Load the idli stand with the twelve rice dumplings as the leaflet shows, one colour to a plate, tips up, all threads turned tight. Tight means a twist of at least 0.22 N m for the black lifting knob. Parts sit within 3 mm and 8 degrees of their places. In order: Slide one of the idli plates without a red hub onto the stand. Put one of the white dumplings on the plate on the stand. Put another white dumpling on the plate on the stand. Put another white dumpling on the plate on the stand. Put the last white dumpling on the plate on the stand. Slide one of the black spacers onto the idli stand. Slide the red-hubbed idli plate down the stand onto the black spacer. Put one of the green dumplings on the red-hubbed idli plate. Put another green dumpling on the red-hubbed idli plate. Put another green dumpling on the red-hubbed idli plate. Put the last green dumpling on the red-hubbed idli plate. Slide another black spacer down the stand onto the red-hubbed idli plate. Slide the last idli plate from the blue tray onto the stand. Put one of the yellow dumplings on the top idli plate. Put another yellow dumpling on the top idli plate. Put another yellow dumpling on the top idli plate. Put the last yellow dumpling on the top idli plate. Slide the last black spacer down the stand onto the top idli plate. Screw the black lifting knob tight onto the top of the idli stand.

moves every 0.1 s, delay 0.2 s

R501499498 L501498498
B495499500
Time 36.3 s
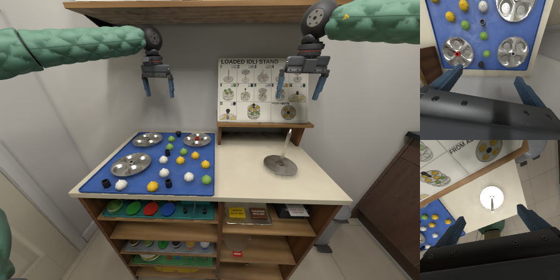C530 R577530379500600500597500476110e657494283 L442537418500600500403500524110e352502330

B484497500
B469494500
L500494494 B457491500
B450490499
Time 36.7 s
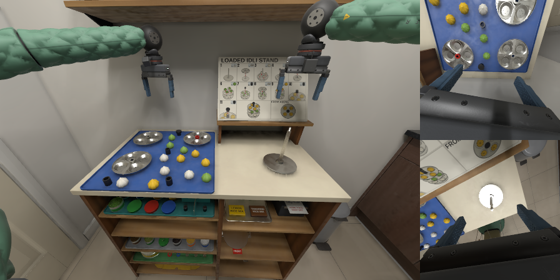C531 R577531377500600499597500476110e658493282 L442537416500600499403500524110e352501330

B448490499
B452491500
B461492500
B474495500
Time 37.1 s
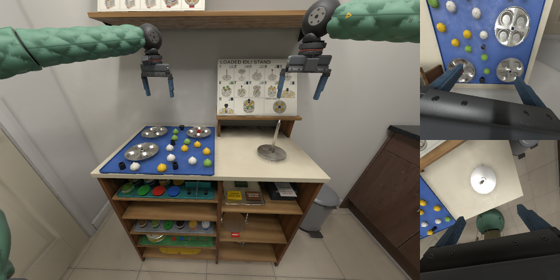C530 R577530379500600500597500476110e657494284 L442536418500600500403500524110e352502331

hold
hold
hold
hold
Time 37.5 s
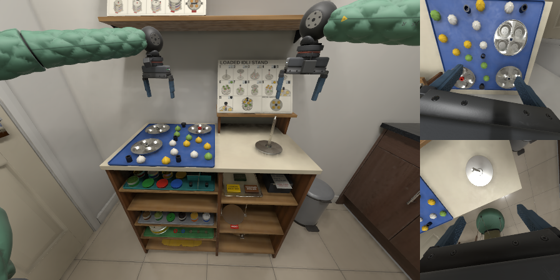C530 R577531380500600500597500476110e657494284 L442537419500600500403500524110e353502331

R500495494
hold
hold
hold
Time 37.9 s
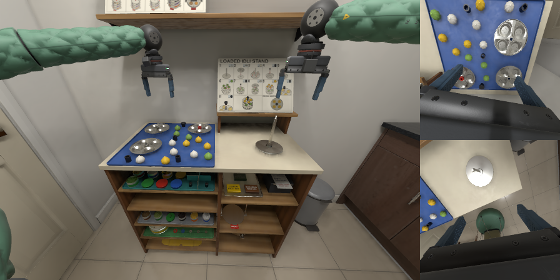C530 R577530379500600500597500476110e657494283 L442536418500600500403500524110e352502330

hold
hold
hold
L500498498500501500500
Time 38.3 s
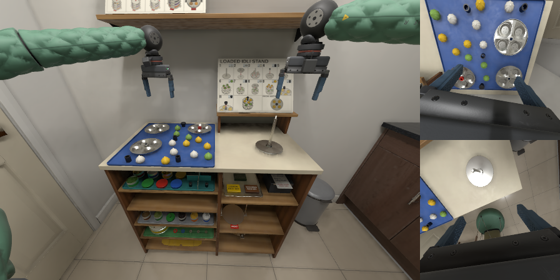C530 R577530379500600500597500476110e657494282 L442537418500600500403500524110e352502330

L499500498501503501500
L498502498501506502500
L497503497501509502500e503500503
L495505497502512503500
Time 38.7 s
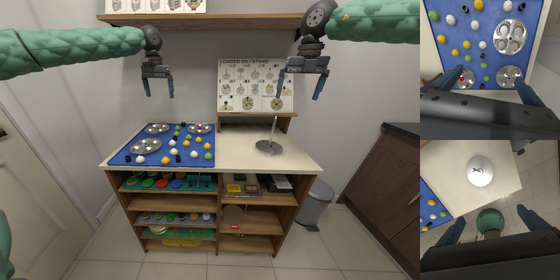C530 R577530379500600500597500476110e657494283 L441538418499600500404499528110e352502330

L493506496502515504500e501500501
L492508496502519505500e501500501
L492508496502521506500e501501502
L491509496501522507500e500501501
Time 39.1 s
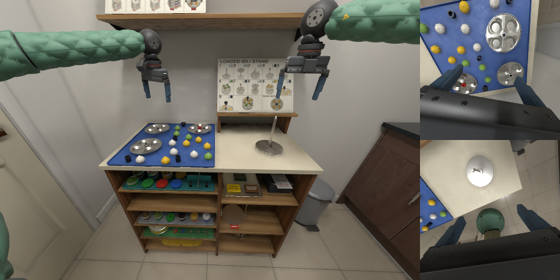C530 R577530379500600500597500476110e657494283 L438541417494600504414492550110e350502328

L490510495501525507500e499501500
L489511494500526508500e498502499
L489511494500527509500e498502499
L489511494500528509500e498502499
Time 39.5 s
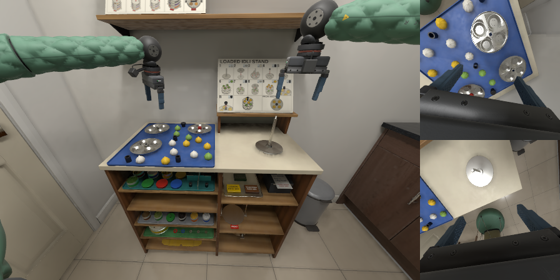C530 R577530379500600500597500476110e657494283 L433547415484598510443483580110e347503325

L490510493499528510500e497502498
L489511493498529511500e498502499
L490510494497529511500e498503499
L491509493497528510500e498503499
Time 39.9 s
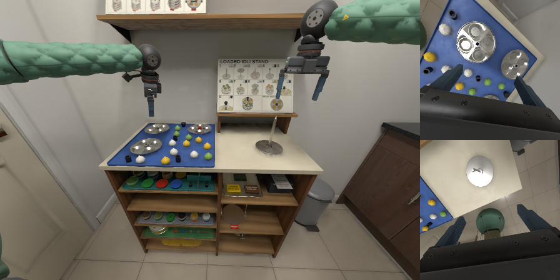C530 R577530379500600500597500476110e657494283 L428552413476596516480479596110e344505322

L492509493497526510500e498502499
L492508493496525510500e498501499
L492508493496524510500e499502500
L494507494496521510500e499502500
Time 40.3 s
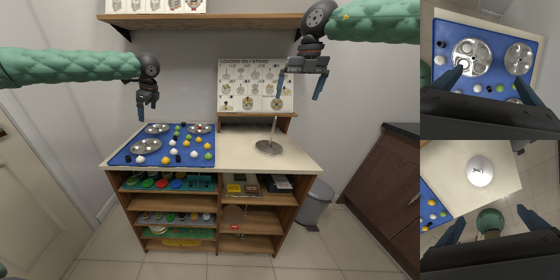C530 R577530379500600500597500476110e657494283 L424557411470593522523485596110e341506320

L495506494497519509500e501501501
L496504495497516507500e500501501
L497502495497514506500e500501501
L497503496498511505500e502500502
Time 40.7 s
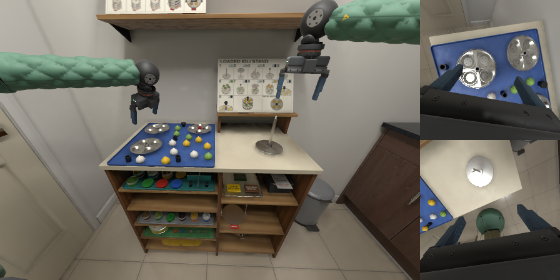C530 R577530379500600500597500476110e657494283 L421560409465590527551494586110e339507318

L498502497498507504500e502500503
L500500498499504502500
L501499498500502501500
hold
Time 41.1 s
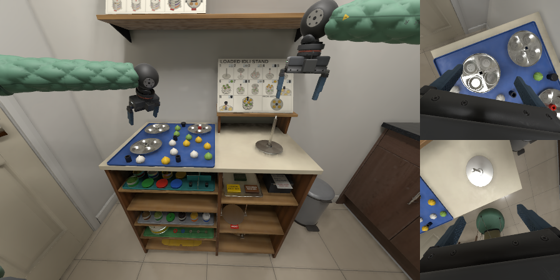C530 R577530379500600500597500476110e657494283 L421562408463588529562500579110e339507317

hold
L500498499
hold
L501497499
L501496498
hold
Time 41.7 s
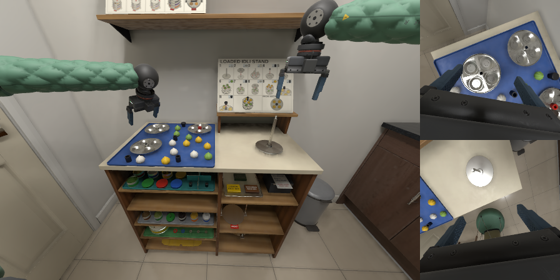C530 R577530379500600500597500476110e657494283 L420561408463588529562500578110e339508317

hold
R502499497 L500499498500501500500
R508499490502501500500 L499504498501505501500e498510504
R516499480504503499500 L499510497502509502500e492523504
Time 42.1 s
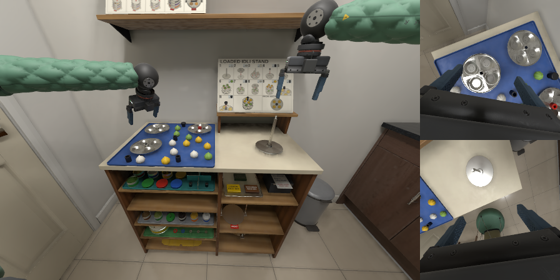C530 R577530379500600500597500476110e657494283 L420561407463588529562500578110e338508317

R525499470506505498500 L498517496502514502500e487534502
R530500465507506498500 L496520497503517503500e485533497
R532500462508506498500 L495524497504518503500e485533494
R532501462507506498500 L497523497504518503460e485535493
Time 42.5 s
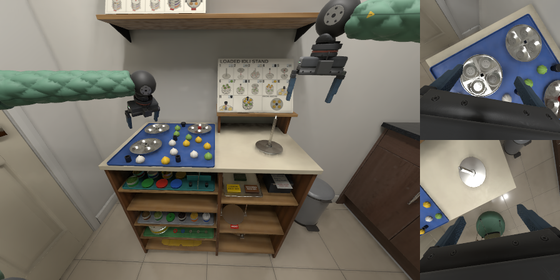C530 R587531368503600508595500470110e667496269 L419569407467586539576500564110e332521315

R533501462507506498500 L497524497504518502460e486532490
R533500462507506497500 L497524497503516502460
R532499462507506497500 L498523497502510501460
R532500462507505497500 L500520499501505500462
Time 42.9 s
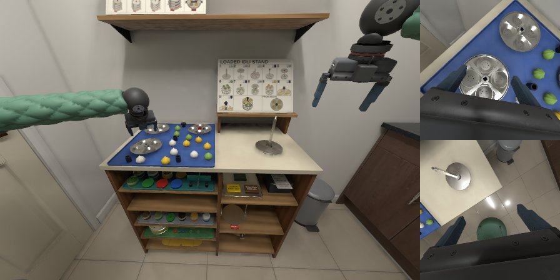C530 R600531352508598519592500461110e678504249 L417580406476583551590500543073e325534310

R531501464506505497500e516521460 L501512499
R527501468505505497500e512518466
R521499475504504497500e509516475
R515499482503503498500
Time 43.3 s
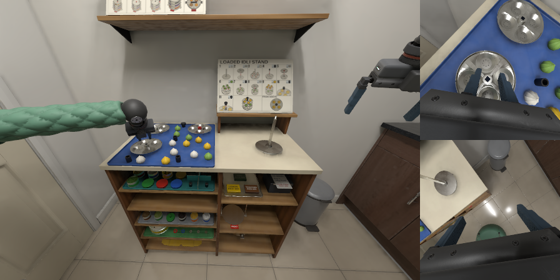C530 R613532337514595528589500455110e686513231 L417586406478582553592500538035e323538309

R507499490
hold
hold
hold
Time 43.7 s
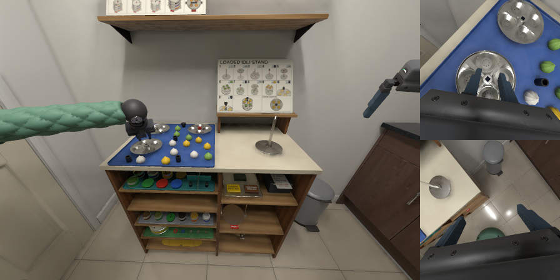C530 R617532332516594530588500452110e687517225 L417586406478582553592500539035e323537309

hold
hold
R501498498
R501497497
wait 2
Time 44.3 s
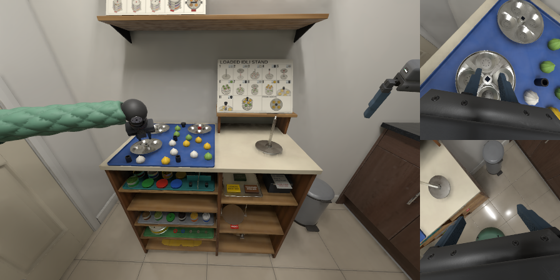C530 R617532332516594530588500452110e688517225 L417586406478582553592500539035e323537309

hold
L500500499500497500500
L500501499501493500500
L500501498501491500500
L500502498500491500500e507501513
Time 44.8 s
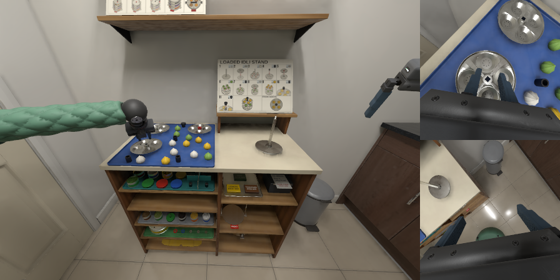C530 R617532332516594530588500452110e688517225 L417586406476582552591500542035e324537310

R500499499 L499502498500491500500
L499503498500491500500
L500506498500492500500
L500510498500493501500
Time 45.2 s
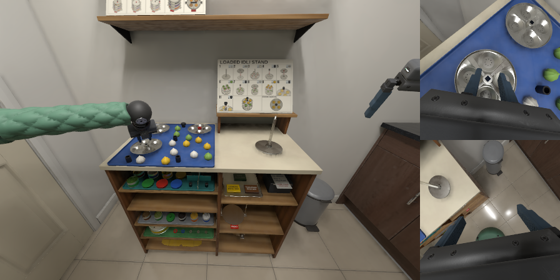C530 R617532332516594530588500452110e687517225 L417588406470582549584499554035e326537314

L500512498
L500511498500499500500
L500507498
L500501499
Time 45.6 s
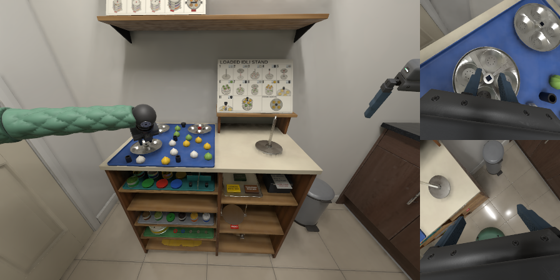C530 R617532332516594530588500452110e687517225 L417592405465582546580500560035e327537316

hold
L500498499500500500464
hold
hold
hold
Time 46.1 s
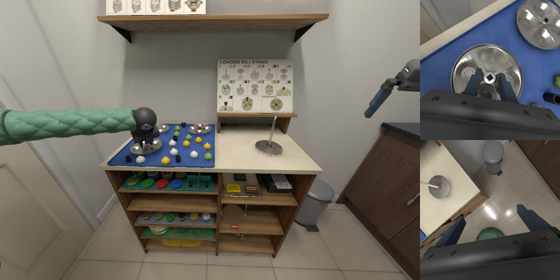C530 R617532332516594530588500452110e687517225 L417594405465582546580500560035e327537316

hold
hold
L501485500
L504471500500501500500
L518464499500504500500e510482510
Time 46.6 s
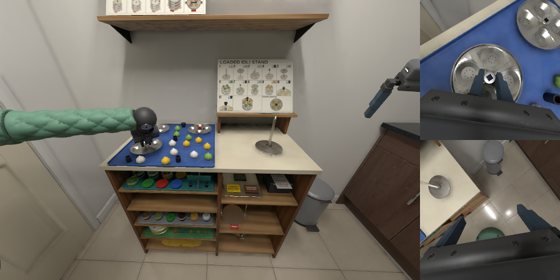C530 R617532332516594530588500452110e687517225 L417593405465582546580500560024e328537316

L533465499500508500500e516476517
L546471500500512500500e523474524
L552481501500514500500e526477527
L555484501500514500500e529478529
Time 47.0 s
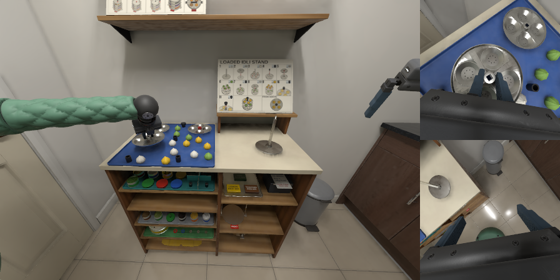C530 R617532332516594530588500452110e688517225 L427579406469582548585500553024e333528321

L555485500500514500500e529479528
L554485499500514500500e529479526
L554484500501515500500e532481526
L555484500501515499500e533483525
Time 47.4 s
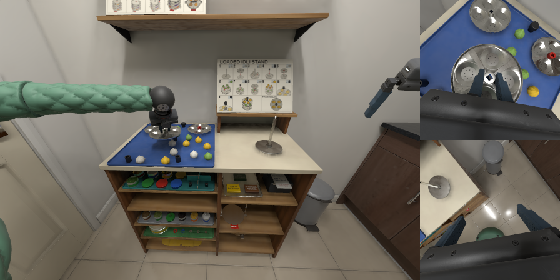C530 R617532332516594530588500452110e687517225 L450573406480582553594501534024e345519332

L553486500500514499500e533484524
L554485500500515500500e535485524
L554485499500515500500e535486523
L552486499500514499500e535488521
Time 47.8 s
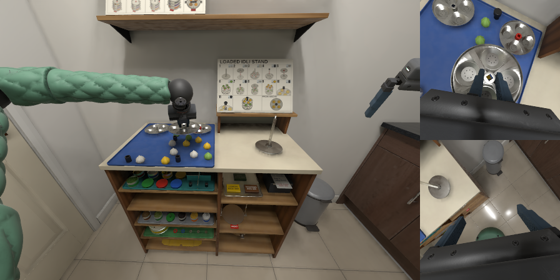C530 R617532332516594530588500452110e687517225 L474567406492582557599501513024e359511342

L553485499500514499500e537489521
L554485500500514499500e537490520
L553485499501514499500e537491519
L552485499501514500500e537493518
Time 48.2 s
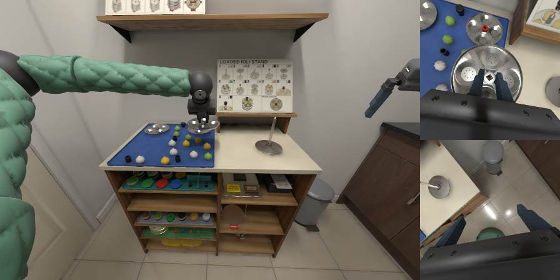C530 R617532332516594530588500452110e687517225 L498561406504582557600501491024e374505350

L552485499500515500500e538494517
L553485499500515499500e539496517
L552485499500514499500e538498516
L551485499500514499500e540499515
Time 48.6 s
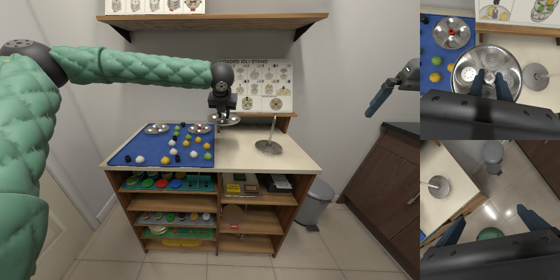C530 R617532332516594530588500452110e687517225 L522555406517582554595501470024e390500356

L551485499501514499500e541501515
L553484498501514499500e542502515
L553485499500514500500e543503514
L553484499500515500500e544503512
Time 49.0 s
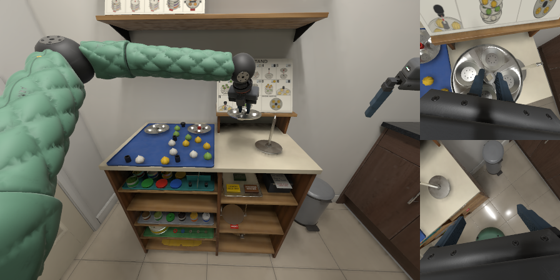C530 R617532331516594530588500452110e687517225 L548549406529582549586500449024e406499362

L550486498501514499500e542505511
L545492498501512499500e539509511
L536499498500510499500e534511510
L520505499500506499500
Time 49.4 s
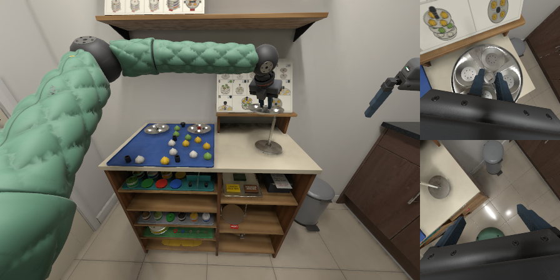C530 R616532331516594530588500452110e686517225 L568544405538582543574500433024e423500366

L507509499
L499509499
L498506499
L499503499
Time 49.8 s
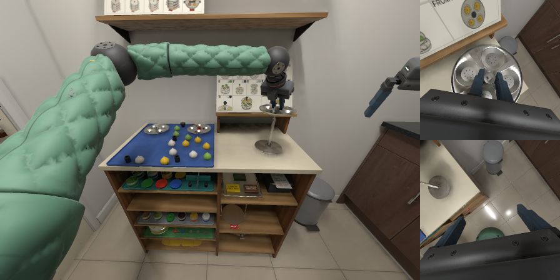C530 R616532331516594530588500452110e686517225 L576548405541582540570500428024e427502367

hold
hold
L498498499
hold
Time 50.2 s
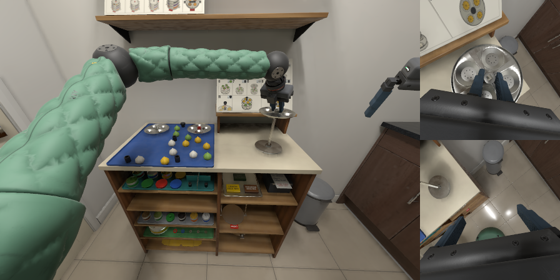C530 R616532331516594530588500452110e686517225 L576549405541582540570500428024e427503368

hold
L498498499
L497498499
hold
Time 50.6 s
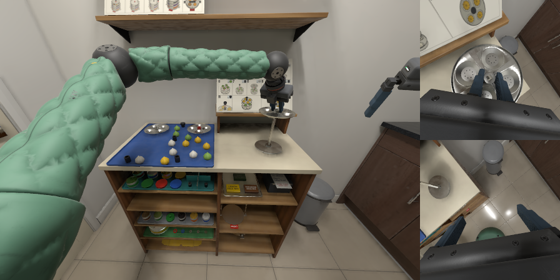C530 R616532331516594530588500452110e686517225 L576549405541582540570500428024e427503368

hold
hold
L499502500
L499506500
L499509500
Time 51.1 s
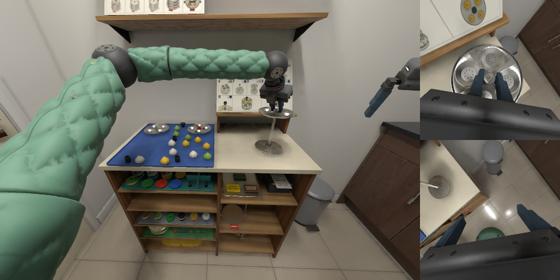C530 R616532331516594530588500452110e686517225 L575549405541582540570500428024e427503368

L498510500
L498509499e505506503
L499506499
L499502499
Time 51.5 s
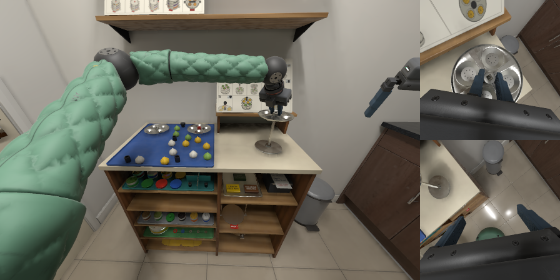C530 R616532331516594530588500452110e686517225 L575554405541582540570500428024e427505369

hold
hold
L498511499
L498525499500499500500
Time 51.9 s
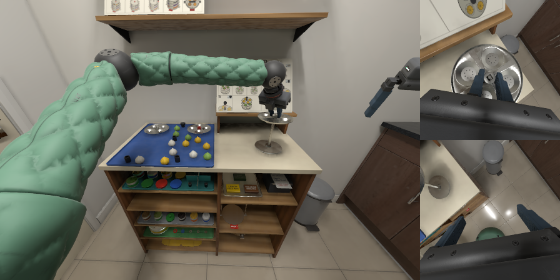C530 R616532331516594530588500452110e686517225 L575556405541582540570500428024e427506369

L498535499e507516507
L498539499500498500500
L498541499
L498541499500498500500
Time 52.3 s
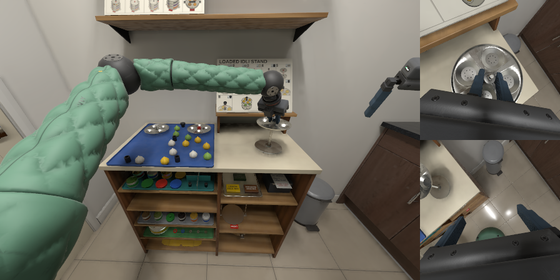C530 R616532331516594530588500452110e686517225 L575568405541582540570500429024e427511371

L498536499500498501500e510518507
L498529499500498501500e510513505
L498519499
L498511499
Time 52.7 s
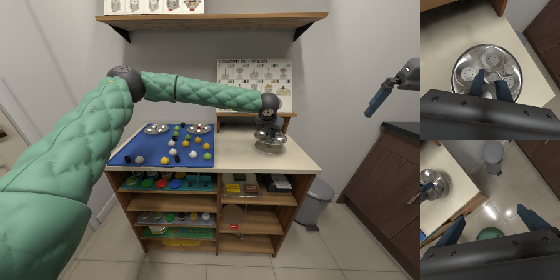C530 R616532331516594530588500452110e686517225 L575585405539582541573500431024e429518373

L498504499
hold
hold
L498498499500497500500
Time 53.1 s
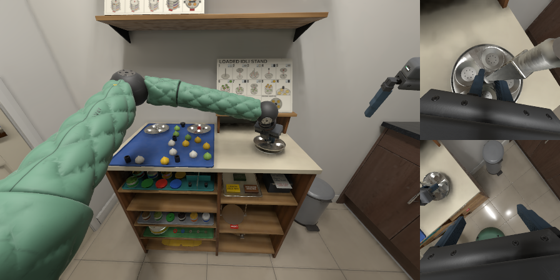C530 R616532331516594530588500452110e686517225 L575590405539582542573500432024e430519374

L498499499500496500510
L498499499500497500500
hold
hold
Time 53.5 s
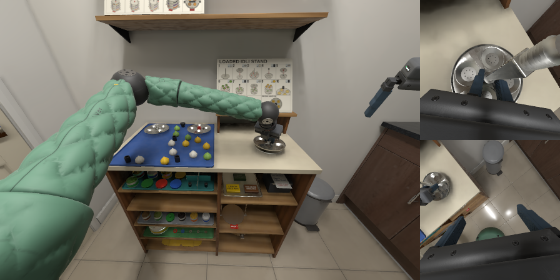C530 R616532331516594530588500452110e686517225 L575590405538582543575500434024e430519374

L498496499
L496485495
L490472491
L479463487499498501500
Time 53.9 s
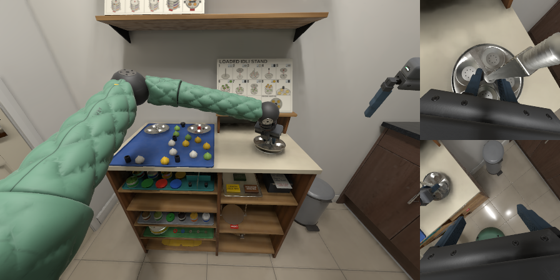C530 R616532331516594530588500452110e686517225 L575589405537582543576500435034e430518373

L467464484497496503500e479480491
L455477485494493504500e473484490
L447491488492491506500e469493492
L442502490491490506500e467498492
